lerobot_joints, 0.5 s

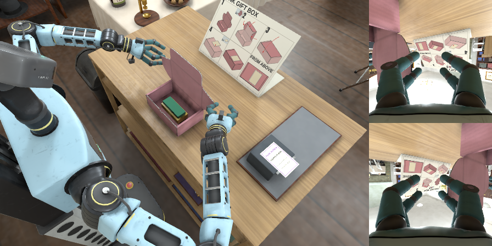R joints 67 70 -75 121 -128 25 120, 560 -144 997, 72 56 -41, -62 79 0, 36, tips 19 -27 131, 19 25 131, -19 24 131, -19 -26 131. L joints 90 85 -100 121 -100 15 95, 549 243 998, 75 -51 -41, 56 83 0, 40, tips 19 28 131, 19 -28 131, -19 -26 131, -19 28 131. Torso joints 656. Base. Camera 147 -464 1715, 32 43 -85, 79 -61 -1
{"right_j1.pos": 66.8, "right_j2.pos": 69.8, "right_j3.pos": -75.1, "right_j4.pos": 121.1, "right_j5.pos": -128.0, "right_j6.pos": 25.3, "right_j7.pos": 120.3, "right_grip.pos": 33, "right_thumb_x.pos": 18.6, "right_thumb_y.pos": -27.3, "right_thumb_z.pos": 131.1, "right_index_x.pos": 18.6, "right_index_y.pos": 25.4, "right_index_z.pos": 130.8, "right_middle_x.pos": -18.6, "right_middle_y.pos": 24.3, "right_middle_z.pos": 130.6, "right_ring_x.pos": -18.6, "right_ring_y.pos": -25.9, "right_ring_z.pos": 130.5, "left_j1.pos": 89.9, "left_j2.pos": 85.4, "left_j3.pos": -100.3, "left_j4.pos": 120.6, "left_j5.pos": -99.8, "left_j6.pos": 15.2, "left_j7.pos": 94.6, "left_grip.pos": 36, "left_thumb_x.pos": 18.6, "left_thumb_y.pos": 28.4, "left_thumb_z.pos": 130.8, "left_index_x.pos": 18.6, "left_index_y.pos": -28.3, "left_index_z.pos": 131.2, "left_middle_x.pos": -18.6, "left_middle_y.pos": -26.4, "left_middle_z.pos": 130.9, "left_ring_x.pos": -18.6, "left_ring_y.pos": 28.2, "left_ring_z.pos": 131.2, "t1.pos": 655.8, "forward.pos": 0.0, "left.pos": 0.0, "turn_left.pos": 0.0}

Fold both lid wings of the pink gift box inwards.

{"right_j1.pos": 59.3, "right_j2.pos": 70.0, "right_j3.pos": -69.3, "right_j4.pos": 132.3, "right_j5.pos": -147.8, "right_j6.pos": 35.5, "right_j7.pos": 140.4, "right_grip.pos": 35, "right_thumb_x.pos": 18.6, "right_thumb_y.pos": -28.2, "right_thumb_z.pos": 131.5, "right_index_x.pos": 18.6, "right_index_y.pos": 27.7, "right_index_z.pos": 131.4, "right_middle_x.pos": -18.6, "right_middle_y.pos": 32.2, "right_middle_z.pos": 131.7, "right_ring_x.pos": -18.6, "right_ring_y.pos": -28.0, "right_ring_z.pos": 131.1, "left_j1.pos": 87.0, "left_j2.pos": 89.0, "left_j3.pos": -98.6, "left_j4.pos": 133.4, "left_j5.pos": -138.8, "left_j6.pos": 21.0, "left_j7.pos": 134.8, "left_grip.pos": 36, "left_thumb_x.pos": 18.6, "left_thumb_y.pos": 28.4, "left_thumb_z.pos": 130.8, "left_index_x.pos": 18.6, "left_index_y.pos": -27.8, "left_index_z.pos": 131.5, "left_middle_x.pos": -18.6, "left_middle_y.pos": -31.1, "left_middle_z.pos": 131.3, "left_ring_x.pos": -18.6, "left_ring_y.pos": 27.8, "left_ring_z.pos": 131.5, "t1.pos": 655.8, "forward.pos": 0.0, "left.pos": -0.1, "turn_left.pos": 0.0}
